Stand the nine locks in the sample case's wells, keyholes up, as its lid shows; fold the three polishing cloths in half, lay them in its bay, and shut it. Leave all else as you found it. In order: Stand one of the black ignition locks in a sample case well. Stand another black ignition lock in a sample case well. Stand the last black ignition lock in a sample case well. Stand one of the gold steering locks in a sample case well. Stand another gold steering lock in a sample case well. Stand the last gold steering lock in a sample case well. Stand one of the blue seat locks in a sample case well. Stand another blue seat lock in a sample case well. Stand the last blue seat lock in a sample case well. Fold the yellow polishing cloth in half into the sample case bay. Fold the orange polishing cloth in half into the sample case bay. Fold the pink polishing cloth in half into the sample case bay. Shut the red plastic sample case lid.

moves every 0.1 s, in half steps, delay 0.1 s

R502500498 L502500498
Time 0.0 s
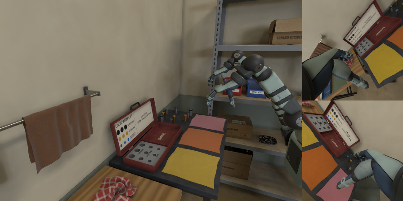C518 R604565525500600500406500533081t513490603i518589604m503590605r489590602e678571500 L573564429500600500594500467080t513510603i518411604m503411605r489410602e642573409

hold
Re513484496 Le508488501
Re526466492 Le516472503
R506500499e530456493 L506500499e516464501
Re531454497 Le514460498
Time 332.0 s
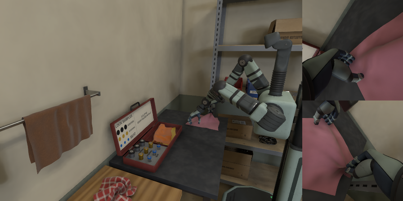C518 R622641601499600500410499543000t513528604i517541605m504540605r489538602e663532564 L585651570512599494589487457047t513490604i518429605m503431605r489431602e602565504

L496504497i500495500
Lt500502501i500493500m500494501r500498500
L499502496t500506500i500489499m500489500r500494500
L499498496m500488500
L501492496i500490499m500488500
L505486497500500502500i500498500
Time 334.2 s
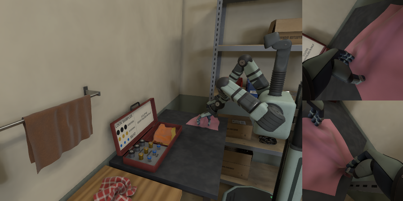C518 R622641601499600500410499543000t513528604i517541605m504540605r489538602e663532564 L600650563499600500590501457058t513496604i518426605m503425605r489425602e607560505

hold
L500500498
hold
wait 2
L500500498
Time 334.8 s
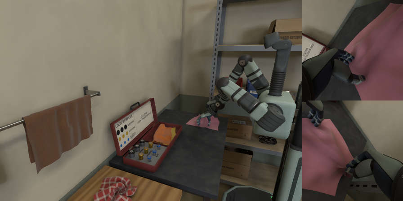C518 R622641601499600500410499543000t513528604i517541605m504540605r489538602e663532564 L600651563499600500590501457058t513496604i518426605m503425605r489425602e607561505

L500502498
L500504498
L498504498
L498504498
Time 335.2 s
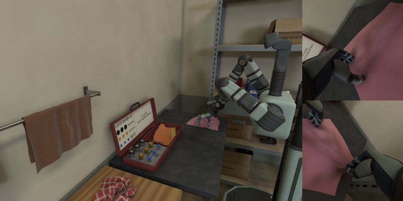C518 R622641601499600500410499543000t513528604i517541605m504540605r489538602e663532564 L600652563499600500590501457058t513496604i518426605m503425605r489425602e607561506

hold
L500504498
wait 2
Lt500496500i500502500m500502500r500502500
Lt500493500i500505500m500505500r500505500
L500502498i500505500
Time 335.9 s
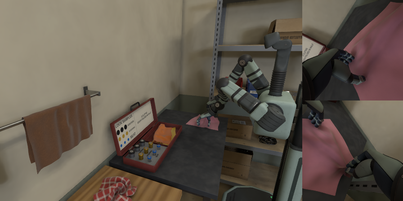C518 R622641601499600500410499543000t513528604i517541605m504540605r489538602e663532564 L600652563499600500590501457058t513497604i518426605m503426605r489426602e607561506

Li500505500r500505500
Lt500493500i500505500m500505500r500505500
Li500505500r500505500
Li500505500m500505500r500505500
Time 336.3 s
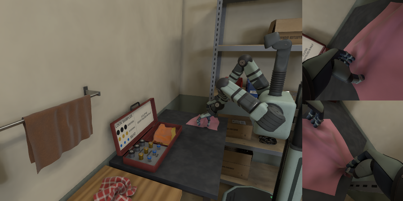C518 R622641601499600500410499543000t513528604i517541605m504540605r489538602e663532564 L600652563499600500590501457050t512493604i518432605m503429605r489432602e607561506

Lt500494500i500505500m500505500r500505500
Li500505500m500505500r500505500
Li500505500m500505500r500505500
Lt500494500i500505500m500505500r500505500
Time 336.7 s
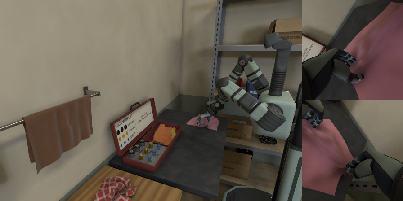C518 R622641601499600500410499543000t513528604i517541605m504540605r489538602e663532564 L600652563499600500590501457044t512490604i517436605m503432605r489438602e607561506

Li500506500m500505500r500505500
Lt500495500m500505500r500505500
Lt500495500i500507499m500505500r500505500
Lt500495500i500502499m500505500r500505500
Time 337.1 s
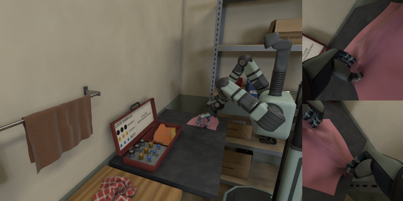C518 R622641601499600500410499543000t513528604i517541605m504540605r489538602e663532564 L599652563499600500590501457037t512487604i518438606m503437605r489444602e607561506

Lt500495500m500505500r500505500
Lt500495500m500505500r500505500
Lt500495500m500505500r500505500
L501504496t500494500i500499500m500506500r500505500
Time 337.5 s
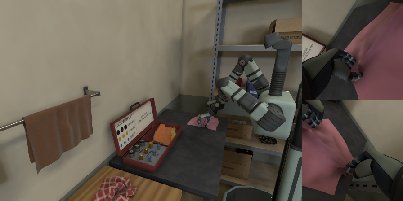C518 R622641601499600500410499543000t513528604i517541605m504540605r489538602e663532564 L600652563499600500590501457032t512485605i518440605m503441606r489450602e607561506

Lt501493500m500501500r500505500
Lt501493500r500505500
Lt500493499r500505500
Lt500493499i500499500r500505500
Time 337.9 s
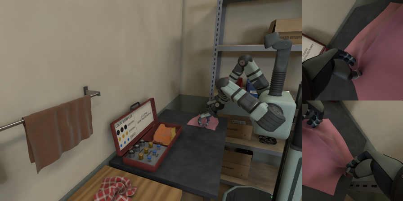C518 R622641601499600500410499543000t513528604i517541605m504540605r489538602e663532564 L600652563499600500590501457029t512481605i518439605m503441606r489456602e607561506

Lt500492499r500505500
hold
Lt501495499i500501500m500502499r500492500
Lt502488497i500507499m500505499r500485500
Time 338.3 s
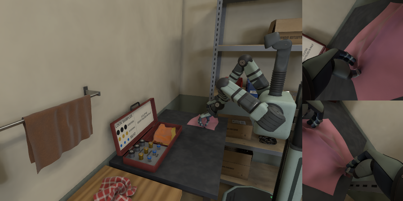C518 R622641601499600500410499543000t513528604i517541605m504540605r489538602e663532564 L600652563499600500590501457025t512477604i518438605m503441606r489461602e607561506

Lt502480493i500512498m501508498
Lt503478492i500512497
Li500509498m500508498r500498500
Lt501492497m500506498r500502500
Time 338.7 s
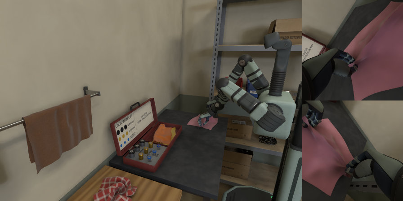C518 R622641601499600500410499543000t513528604i517541605m504540605r489538602e663532564 L599652563499600500590501457001t514460599i518448603m504446604r489446602e607561506

Li499506499
Lt501493498m500504499
Lt501492497i499508497m500505499r500502500
Li500508497
Lt501492497i500509498r500502500
hold
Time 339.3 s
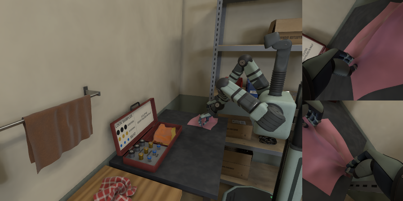C518 R622641601499600500410499543000t513528604i517541605m504540605r489538602e663532564 L600652563499600500590501457000t514459600i518447604m503449604r489450602e607561506

Li500510497m500505498
Lt501491496m500506498r500502500
Lt501490496
hold
hold
Li499511496
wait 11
R500498498 L501500496
R500496498 L501498496
R500492498 L501492496m501506498
R500490498 L501486496
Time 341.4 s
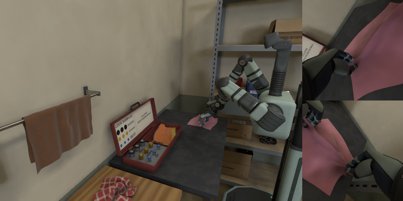C518 R622641601499600500410499543000t513528604i517541605m504540605r489538602e663532564 L600652563499600500590501457000t514459600i518447605m503450604r489452602e607561506

R498486498 L503480496t501490495
R498484500 L503476496r500501500
R500482500 L503472496
R500480500 L502468498
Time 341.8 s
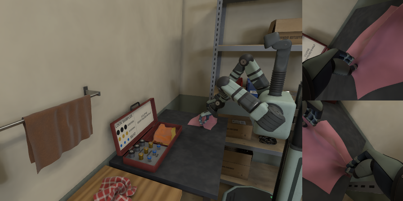C518 R622638601499600500410499543000t513528604i517541605m504540605r489538602e665531562 L600648562499600500590501457000t514459601i518447605m504450605r489452603e607559504

R498478498 L503466496
R498476498 L503464496
R498472500 L503464496
R500470500 L503464496e496486487
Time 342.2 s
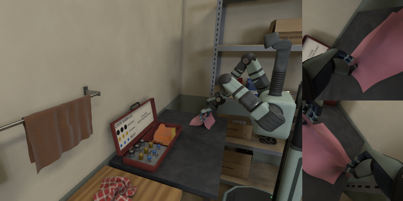C518 R621633601499600500410499543000t513528604i517541605m504540605r489538602e667529559 L600641562499600500590501457000t514459601i518447605m504450605r489453603e608554502

R500470498 L503462496
R500472498 L501462496
R500472498 L502464498e512476488
R500470498 L502464498e520470487
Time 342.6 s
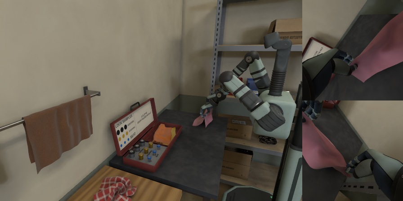C518 R621627602499600500410499543000t513528604i517541605m504540605r489538602e670526556 L601633562499600500590501457000t514459601i518447605m504450605r489453602e608550499

R500472498 L503464496e517474487
R500474498 L503464496e509480485
R498476498 L500466498
R498478498 L500466498
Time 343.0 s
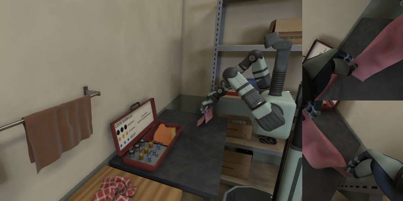C518 R621621602499600500410499543000t513528604i517541605m504540605r489538602e674524553 L601625562499600500590501457000t514459601i518447605m504450605r489453602e612544496

R500482498 L503470496
R500486498 L503474496
R500486498 L501480496
R500488498 L501484496
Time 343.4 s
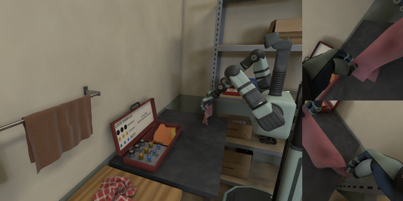C518 R621618602499600500410499543000t513528604i517541605m504540605r489538602e676523551 L601618562499600500590501457000t514459601i518447605m504450605r489453602e613541494

L500488498
R500496498 L500492498
hold
hold
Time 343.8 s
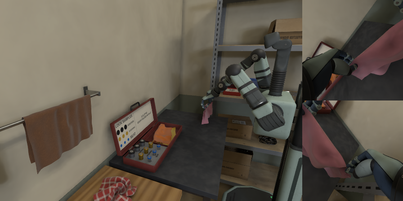C518 R621616602499600500410499543000t513528604i517541605m504540605r489538602e676523550 L601616562499600500590501457000t514459601i518447605m504450605r489453602e614540493

hold
hold
hold
hold
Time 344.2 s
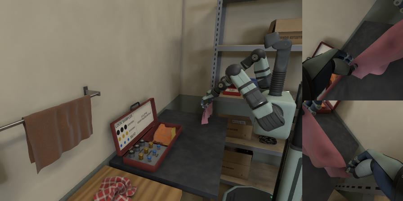C518 R621616602499600500410499543000t513528604i517541605m504540605r489538602e676523550 L601616562499600500590501457000t514459601i518447605m504450605r489453602e614540493

hold
hold
hold
hold
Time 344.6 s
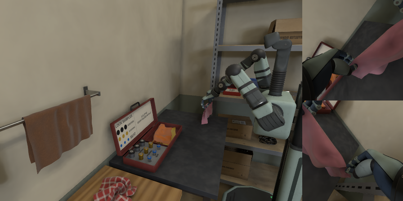C518 R621616602499600500410499543000t513528604i517541605m504540605r489538602e676523550 L601616562499600500590501457000t514459601i518447605m504450605r489453602e614540493

hold
hold
hold
hold
hold
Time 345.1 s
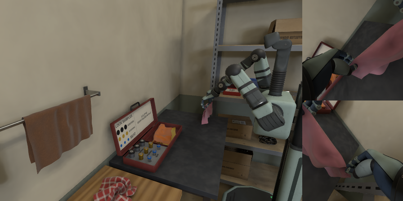C518 R621616602499600500410499543000t513528604i517541605m504540605r489538602e676523550 L601616562499600500590501457000t514459601i518447605m504450605r489453602e614540493

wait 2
B500505501
B500516504
R499496494502500498500 L497498493502500498500 B500530508
B500543511
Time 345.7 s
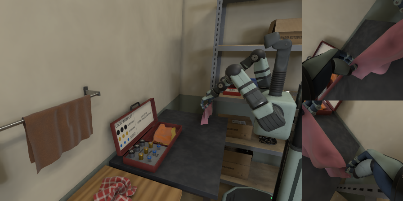C518 R618616599499600499409499542000t513528604i517541605m504540605r489538602e674523548 L599616558499600499591501458000t514459601i518447605m504450605r489453602e612540490

B500553513
B500558514
B499558514
R504500503 B499555514
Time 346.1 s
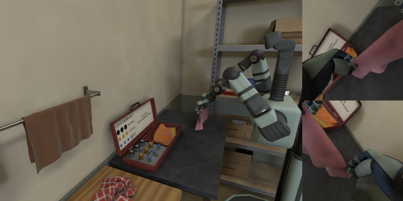C518 R601616573500600501408499538000t513528604i517541605m504540605r489538602e661523527 L583616532500600501592501462000t514459601i518447605m504450605r489453602e600540467

B500548512
B500538510
B500526507
B500512503
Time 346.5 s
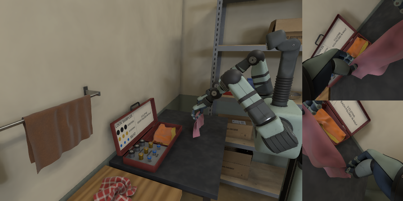C518 R588616553500600501406499535000t513528604i517541605m504540605r489538602e649523508 L572616511500600501594501465000t514459601i518447605m504450605r489453602e591540445

hold
hold
hold
hold
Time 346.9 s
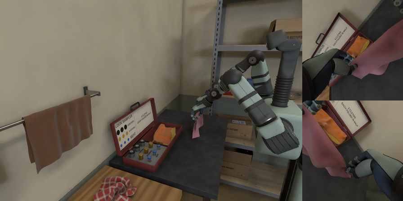C518 R588616553499600500406499535000t513528604i517541605m504540605r489538602e647523505 L572616511499600500594501465000t514459601i518447605m504450605r489453602e590540442

hold
hold
hold
hold
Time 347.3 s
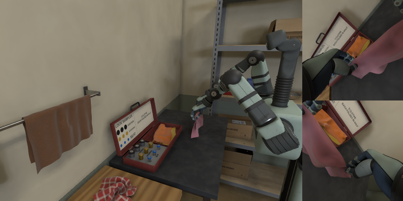C518 R587616552499600501406499535000t513528604i517541605m504540605r489538602e647523505 L571616510499600501594501465000t514459601i518447605m504450605r489453602e589540442

hold
hold
hold
hold
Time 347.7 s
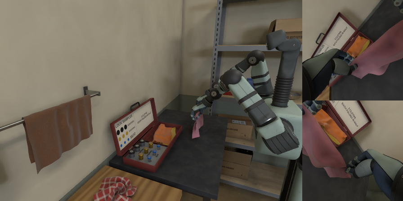C518 R587616552499600500406499535000t513528604i517541605m504540605r489538602e647523505 L571616510499600500594501465000t514459601i518447605m504450605r489453602e589540442

hold
hold
hold
hold
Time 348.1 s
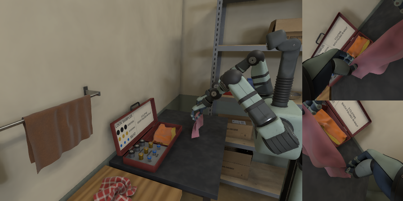C518 R587616552499600500406499535000t513528604i517541605m504540605r489538602e647523505 L571616510499600500594501465000t514459601i518447605m504450605r489453602e589540442

hold
hold
hold
hold
hold
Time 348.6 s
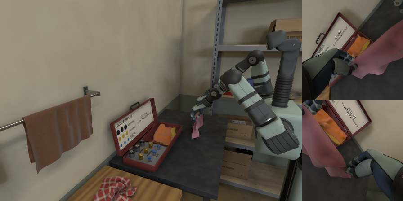C518 R587616552499600500406499535000t513528604i517541605m504540605r489538602e647523505 L571616510499600500594501465000t514459601i518447605m504450605r489453602e589540442

hold
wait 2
R499498496 L499498496
R497498493 L497498493
R496498489 L494500489
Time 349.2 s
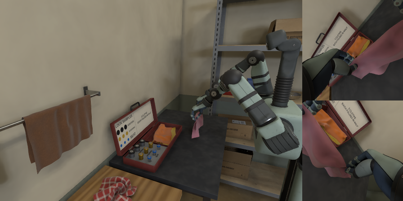C518 R587616552499600500406499535000t513528604i517541605m504540605r489538602e647523505 L571616510499600500594501465000t514459601i518447605m504450605r489453602e589540442

R493498485500502500500 L491500484500502500500
R489498482 L485498481
R486498477500502500500 L482498477500502500500
R482500475 L480500474
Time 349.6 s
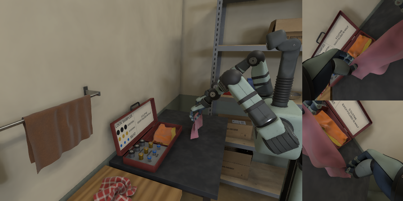C518 R585616549499600500407499536000t513528604i517541605m504540605r489538602e646523502 L568616507499600500593501464000t514459601i518447605m504450605r489453602e587540439

R481498470500504500500 L477500470500504500500
R479498468 L473498467
R476498465500504500500e493504481 L472498465500504500500
R476500465e499500492 L471498467
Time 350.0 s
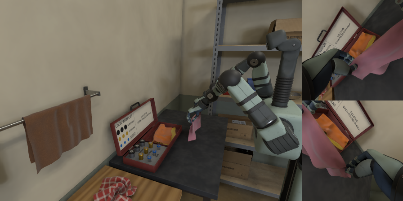C518 R580616542500600500408500538000t513528604i517541605m504540605r489538602e644524497 L562616501499600500592501462000t514459601i518447605m504450605r489453602e583539433

R478500466500504500500e502498498 L471498467500504500500
R478498466e502498500 L471500467
R476498465500502500500e500500502 L473500467500502500500
R477498468500504500500e497500504 L473500467500504500500
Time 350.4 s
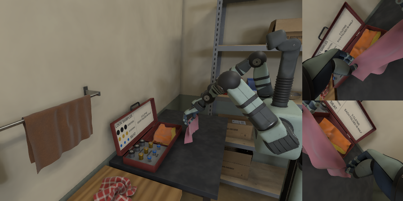C518 R574616535500600500409500541000t513528604i517541605m504540605r489538602e644524496 L556616494499600500591501459000t514459601i518447605m504450605r489453602e578539425

R481500470e497500506 L475498469
R484500473500502500500e495502505 L478498474500502500500
R486498477500502500500e495502503 L483498479500502500500
R489498484e495502505 L487500483500502500500
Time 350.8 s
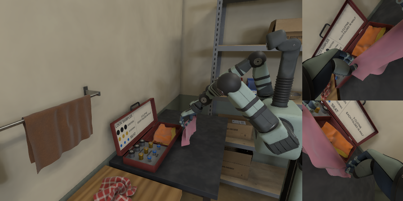C518 R569616529500600500410500543000t513528604i517541605m504540605r489538602e644524496 L550616488500600500590500457000t514459601i518447605m504450605r489453602e575540417

R492498486500502500500e495502507 L488500486500502500500
R495498491e496500510 L493498491
R497498493e498500512 L497498493
Re498502510
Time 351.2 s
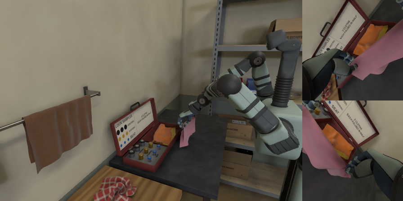C518 R567616526500600500410500544000t513528604i517541605m504540605r489538602e644524497 L547616485500600500590500456000t514459601i518447605m504450605r489453602e574540413

hold
hold
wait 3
R504500501 L504498501
hold
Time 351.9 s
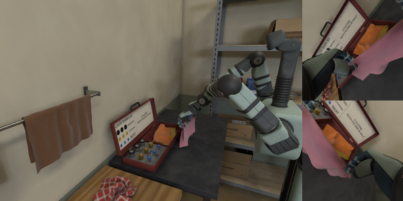C518 R567616526500600500410500544000t513528604i517541605m504540605r489538602e644524498 L547616485500600500590500456000t514459601i518447605m504450605r489453602e573540413

hold
R502498500
hold
hold
hold
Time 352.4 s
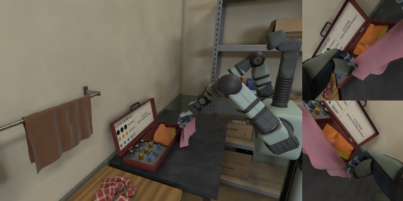C518 R567616526500600500410500544000t513528604i517541605m504540605r489538602e644524499 L547616485500600500590500456000t514459601i518447605m504450605r489453602e574540413

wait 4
R500500500 L500500500
R496502501 L498502502
R491504505 L493504503
R489506506 L489506504
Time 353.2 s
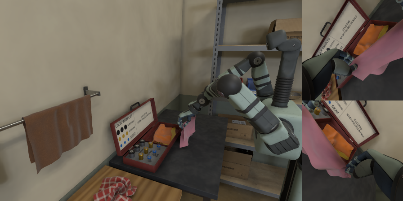C518 R567616526500600500410500544000t513528604i517541605m504540605r489538602e643524499 L547616485500600500590500456000t514459601i518447605m504450605r489453602e573541413

R483506507502500502500 L485508507
R478508508 L480510509502500502500
R476510512 L476512510
R471512513500498502500 L474512512502498502500
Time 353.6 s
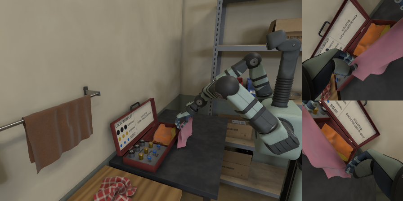C518 R563618528499600501410499544000t513528604i517541605m504540605r489538602e639526500 L543618487499600501590501456000t514459601i518447605m504450605r489453602e572542415

R469512513502498502500 L474514512
R471512513 L474514512
R471512513502500502500 L474514512502500502500
R471512513 L474514512
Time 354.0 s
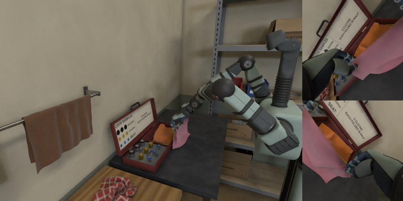C518 R556621532498600501410498543000t513528604i517541605m504540605r489538602e633529503 L537621490499600501590502457000t514459601i518447605m504450605r489453602e570545418

R472512511500498502500 L474514512502498502500
R472512511 L474516512
R471514513501500504500 L474516512499500504500
R471516513 L474516512
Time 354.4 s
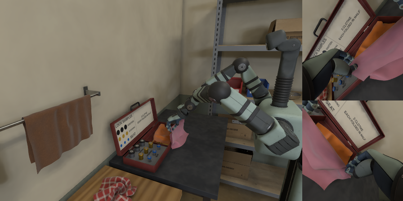C518 R549624534497600501409497542000t513528604i517541605m504540605r489538602e627533506 L530625493497600502591503458000t514459601i518447605m504450605r489453602e568549421

R471516513 L476516512502500502500
R473516514502500502500 L476516512502500502500e486526512
R474516512 L474516512502500502500
R472516511502500502500 L474518512502500502500
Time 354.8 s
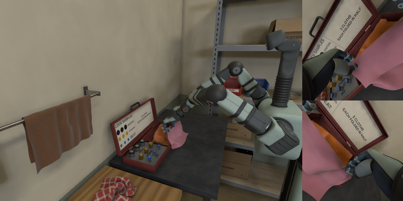C518 R542628538496600502409495542000t513528604i517541605m504540605r489538602e622538509 L524629496495600502590505458000t514459601i518447605m504450605r489453602e566553424

R471516513501500504500 L474516512501500504500
R473514514 L474514512
R471514513 L474516512502500502500
R471514513501500504500 L474516512504500503500
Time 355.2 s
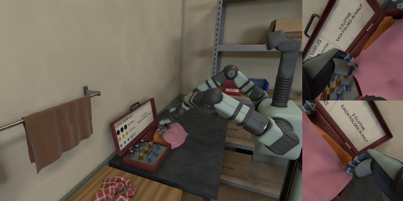C518 R535632541494600503410493542000t513528604i517541605m504540605r489538602e617544511 L518633499494600503590507458000t514459601i518447605m504450605r489453602e564558428

R472514511 L474516512503500505500
R472514511501500504500 L474514512
R473514514 L476514512501500504500
R473514514501500504500 L476512512501500504500
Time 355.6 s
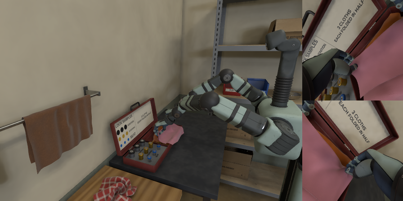C518 R528635544492600504410491542000t513528604i517541605m504540605r489538602e612550514 L511637501492600504590509458000t514459601i518447605m504450605r489453602e563562431

R474512512503500505500 L478512510501500504500
R476510510503500505500 L478510508501500504500
R481510507501500504500 L483510507503500505500
R485512507501500504500 L487512506
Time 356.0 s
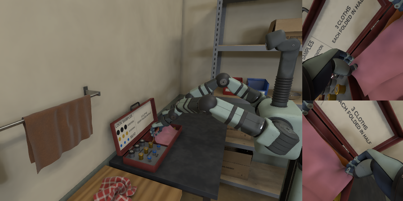C518 R522639547489599506410488542000t513528604i517541605m504540605r489538602e609556515 L506640504489599505590512458000t514459601i518447605m504450605r489453602e563567434

R489510506 L489512504502500502500
R491508505502500502500 L491510505
R493508503 L496508501502500502500
R496508501502500502500 L498508500
